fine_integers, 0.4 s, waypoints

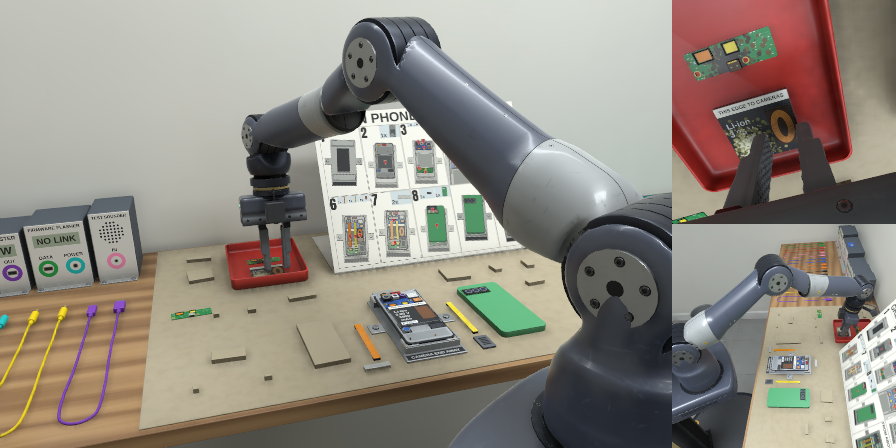R 668 -34 30, -14 8 -99, -47 -88 -1, 23. Base. Camera -87 488 427, 71 -62 -34, -67 -74 -3
66751,-3382,2974,-29989,7434,2350,2272,0,0,0

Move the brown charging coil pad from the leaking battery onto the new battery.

66695,-3441,2680,-29959,7433,2432,2272,1,-2,0
